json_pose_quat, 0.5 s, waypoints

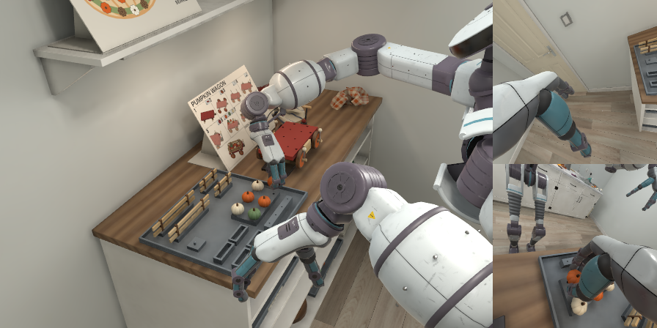R 673 -16 78, 0 -1 -100, -72 69 -1, 32, tips 21 32 153, 33 84 155, 9 85 154. L 379 538 268, 1 0 -100, -83 -56 -1, 119, tips 21 14 152, 30 -130 154, 6 -130 154. Base. Camera 120 1052 897, 44 -72 -53, -87 -49 -6
{"right": {"position": [0.673, -0.016, 0.078], "rotation": [0.000, -0.391, 0.920, -0.004], "gripper": 0.032, "thumb": [0.021, 0.032, 0.153], "index": [0.033, 0.084, 0.155], "middle": [0.009, 0.085, 0.154]}, "left": {"position": [0.379, 0.538, 0.268], "rotation": [0.002, -0.883, 0.468, -0.003], "gripper": 0.119, "thumb": [0.021, 0.014, 0.152], "index": [0.030, -0.130, 0.154], "middle": [0.006, -0.130, 0.154]}, "base": [0.000, 0.000, 0.000]}

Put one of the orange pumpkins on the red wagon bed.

{"right": {"position": [0.694, -0.105, 0.123], "rotation": [0.001, -0.337, 0.941, -0.004], "gripper": 0.017, "thumb": [0.023, 0.048, 0.149], "index": [0.032, 0.076, 0.153], "middle": [0.009, 0.077, 0.152]}, "left": {"position": [0.379, 0.538, 0.269]}}
